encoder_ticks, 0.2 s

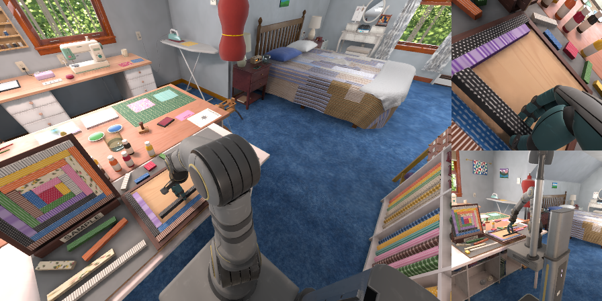R joints 35 5 24 131 2 32 -13, 373 -45 61, -40 0 -92, 92 1 -40, 18, tips 12 23 104, 20 53 105, 5 53 105. Torso joints 554. Base. Camera -4 99 670, 49 -52 -70, -73 -69 0
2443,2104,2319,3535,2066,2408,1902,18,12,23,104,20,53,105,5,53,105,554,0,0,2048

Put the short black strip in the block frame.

2444,2135,2313,3538,2060,2378,1908,3,13,34,102,19,47,104,5,50,103,554,0,0,2048
